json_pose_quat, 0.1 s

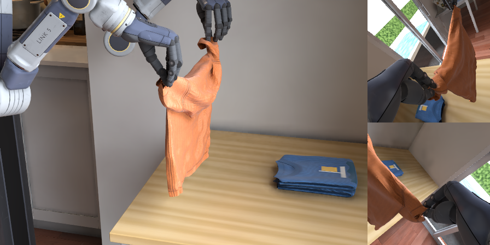R 476 -218 399, 19 8 -98, 89 42 21, 0, tips 13 45 125, 24 52 126, 3 45 124, -12 47 122, -28 49 110. L 477 174 398, 12 -17 -98, -56 80 -21, 0, tips 13 -41 124, 23 -50 126, 4 -53 125, -13 -47 121, -27 -49 109. Base. Camera 789 -1219 707, -25 90 -36, 96 26 -1
{"right": {"position": [0.476, -0.218, 0.399], "rotation": [0.058, 0.533, 0.840, 0.086], "gripper": 0.000, "thumb": [0.013, 0.045, 0.125], "index": [0.024, 0.052, 0.126], "middle": [0.003, 0.045, 0.124], "ring": [-0.012, 0.047, 0.122], "little": [-0.028, 0.049, 0.110]}, "left": {"position": [0.477, 0.174, 0.398], "rotation": [0.032, -0.296, 0.949, -0.099], "gripper": 0.000, "thumb": [0.013, -0.041, 0.124], "index": [0.023, -0.050, 0.126], "middle": [0.004, -0.053, 0.125], "ring": [-0.013, -0.047, 0.121], "little": [-0.027, -0.049, 0.109]}, "base": [0.000, 0.000, 0.000]}

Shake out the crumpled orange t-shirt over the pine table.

{"right": {"position": [0.476, -0.218, 0.378], "rotation": [0.057, 0.534, 0.839, 0.086], "thumb": [0.019, 0.076, 0.109], "index": [0.019, 0.032, 0.117], "middle": [0.005, 0.039, 0.121]}, "left": {"position": [0.477, 0.175, 0.376], "thumb": [0.019, -0.071, 0.110], "index": [0.019, -0.032, 0.117], "middle": [0.004, -0.046, 0.122]}}
